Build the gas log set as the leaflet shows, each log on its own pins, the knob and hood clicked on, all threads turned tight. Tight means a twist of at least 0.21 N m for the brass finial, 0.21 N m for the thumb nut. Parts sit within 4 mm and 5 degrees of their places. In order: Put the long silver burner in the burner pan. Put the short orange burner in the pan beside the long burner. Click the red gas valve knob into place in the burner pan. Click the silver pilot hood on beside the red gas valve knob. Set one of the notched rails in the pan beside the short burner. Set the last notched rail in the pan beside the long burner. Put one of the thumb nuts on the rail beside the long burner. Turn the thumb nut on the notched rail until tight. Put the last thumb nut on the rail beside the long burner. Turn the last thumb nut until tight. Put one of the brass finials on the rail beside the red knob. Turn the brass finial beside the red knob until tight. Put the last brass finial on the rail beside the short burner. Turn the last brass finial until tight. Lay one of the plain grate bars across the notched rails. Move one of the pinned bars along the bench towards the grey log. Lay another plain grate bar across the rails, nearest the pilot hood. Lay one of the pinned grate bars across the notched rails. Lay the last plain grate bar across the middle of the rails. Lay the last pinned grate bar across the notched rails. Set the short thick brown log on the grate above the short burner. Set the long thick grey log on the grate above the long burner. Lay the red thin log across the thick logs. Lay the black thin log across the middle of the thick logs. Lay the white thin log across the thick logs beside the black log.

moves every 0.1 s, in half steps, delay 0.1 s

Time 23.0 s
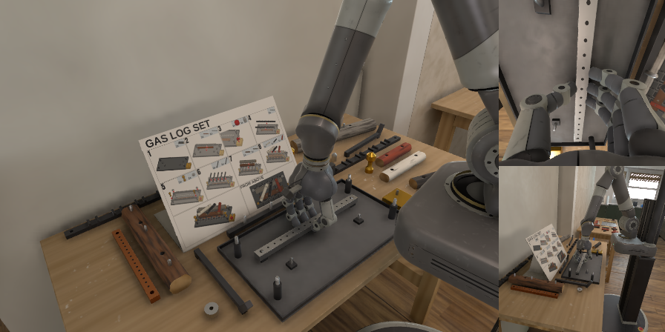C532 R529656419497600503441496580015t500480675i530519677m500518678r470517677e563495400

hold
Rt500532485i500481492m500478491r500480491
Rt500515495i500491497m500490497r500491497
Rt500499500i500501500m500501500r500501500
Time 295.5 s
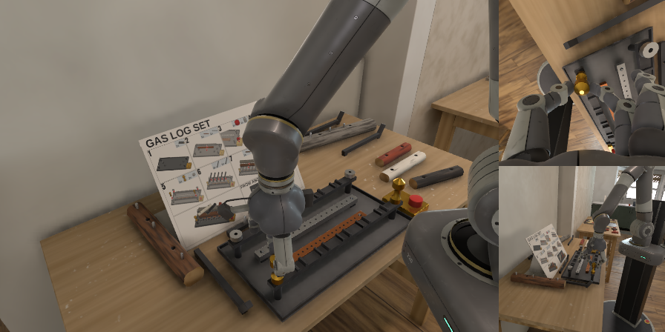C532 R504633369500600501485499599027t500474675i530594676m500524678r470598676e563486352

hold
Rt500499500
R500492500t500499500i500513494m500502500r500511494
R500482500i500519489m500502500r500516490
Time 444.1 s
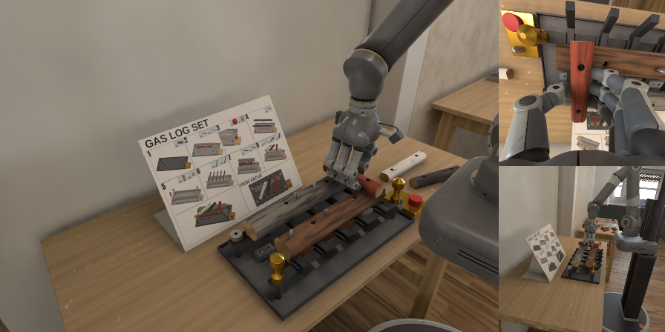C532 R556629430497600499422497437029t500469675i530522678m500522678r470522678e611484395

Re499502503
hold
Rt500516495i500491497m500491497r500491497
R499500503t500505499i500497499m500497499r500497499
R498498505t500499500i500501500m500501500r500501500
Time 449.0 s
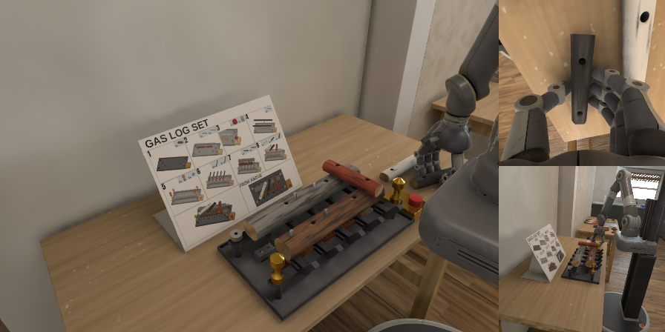C532 R634659468498600505467495594030t500471676i530524678m500524678r470525678e638499427

R492488501500496500500i500489496m500488496
R484472502500492500500t500523491i500488496m500487496r500488496
R466456501499486498500r500487496
R448446500499478498500
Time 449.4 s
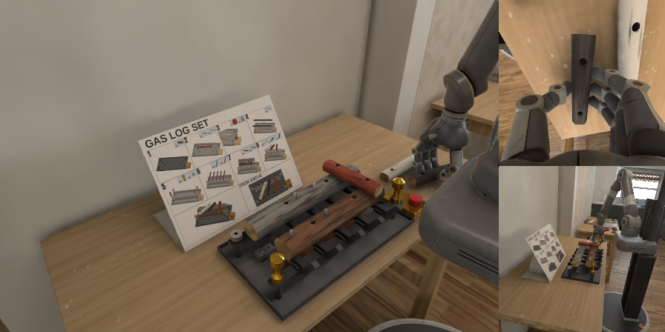C532 R631655468498600505463495593029t500472675i530524678m500524678r470524678e637497424

R428434499498468501500
R415424494498462501500
R404424483498460501500
R399430475498460501500
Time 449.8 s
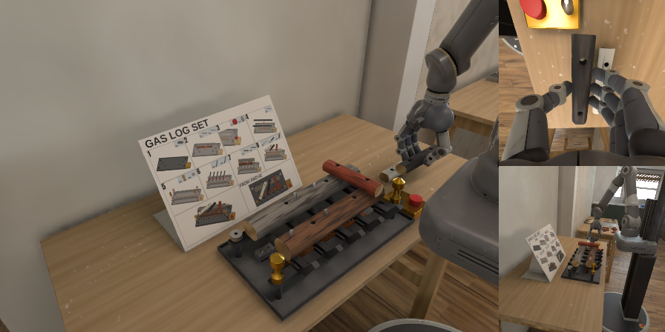C532 R612637466498600503438496578029t500472675i530524678m500524678r470524678e627488408

R400434468498460501500
R400436461499460503500
R399436455499462503500
R401438450498464501500
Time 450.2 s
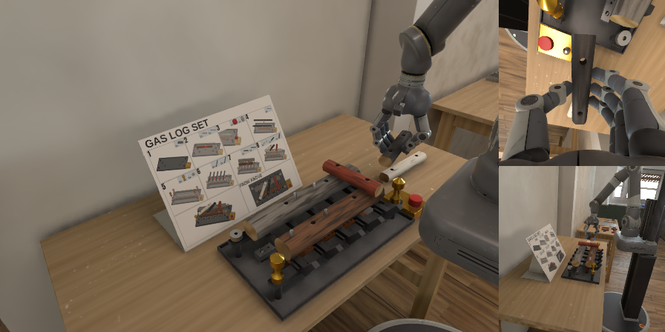C532 R590623458498600503417496556029t500472675i530524678m500524678r470524678e614484390

R401456444498464501500
R399476438499464503500
R398490432497464503500e482502466
R398496427497464503500e488502481
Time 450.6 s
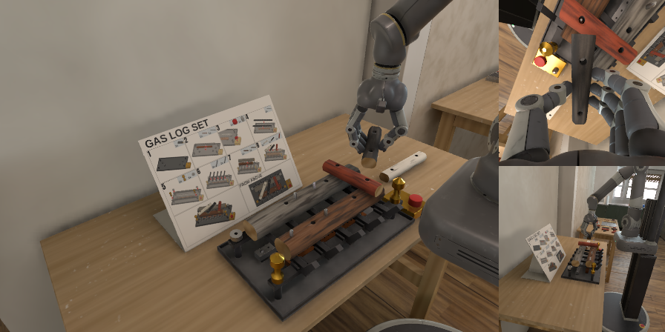C532 R570616446497600502406497535029t500472675i530524678m500524678r470524678e609483379

R400500425499466503500e495500493
R402500421499468503500e500500506
R406500420499470503500e503500523
R411502422499472503500e507500549
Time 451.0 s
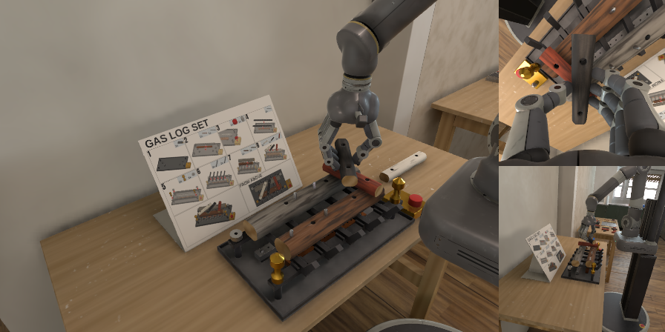C532 R546616426497600501400497507029t500472675i530524678m500524678r470524678e607484378

R426512436497478503500e511504589
R443524450497484503500
R462524470499490503500
R479522481499494503500
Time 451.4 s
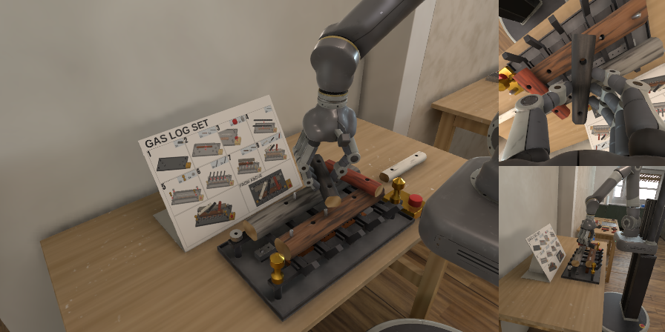C532 R534620415496600500400496494029t500472675i530524678m500524678r470524678e608485397

R490512491499496503500
hold
R500500500
hold
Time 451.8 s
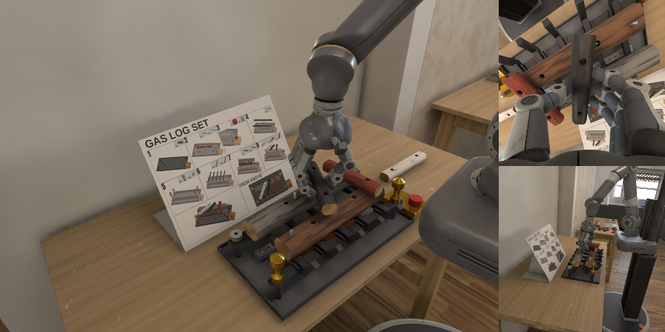C532 R532622414495600499400495492029t500472675i530524678m500524678r470524678e607486400

hold
R502502499501500497500
R504508498503500497500
R503510497503502497500
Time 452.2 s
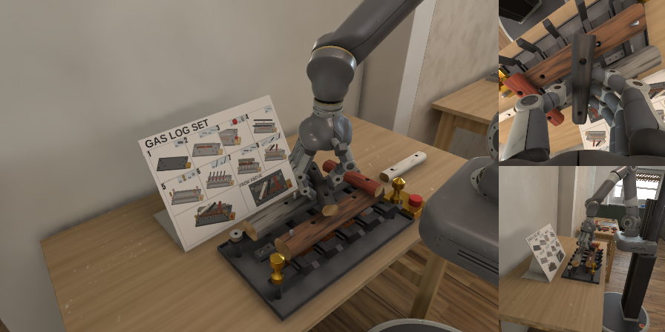C532 R533623413497600500400497492029t500472675i530524678m500524678r470524678e606486401

R502510499
R500510500
R500510500
R500508500
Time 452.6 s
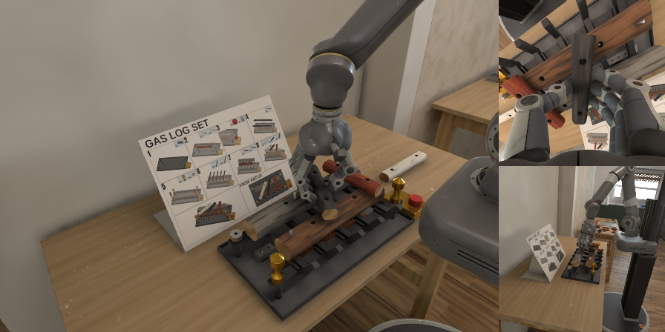C532 R533625413498600501400498492029t500472675i530524678m500524678r470524678e605487403

R502510499
R500510500
R500510500
R500510500
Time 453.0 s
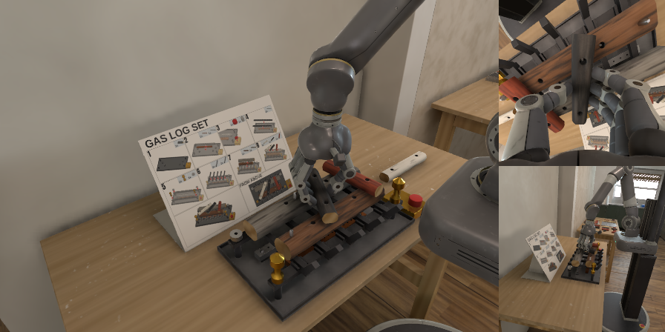C532 R533628413498600501400498493029t500472675i530524678m500524678r470524678e603488406

R500510500
hold
hold
hold
R501500502t500517494i500491497m500490497r500490497
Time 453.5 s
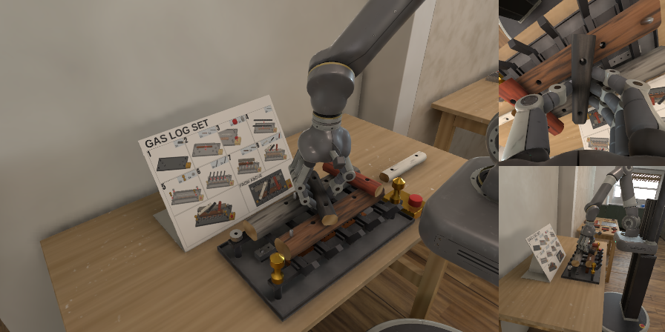C532 R533629413497600501400498492029t500472675i530524678m500524678r470524678e603488407

R502498506t500506498i500497499m500497499r500497499
R502496504t500499500i500501500m500501500r500501500
Rt500498500i500502500m500502500r500502500
Rt500497500i500503500m500503500r500503500
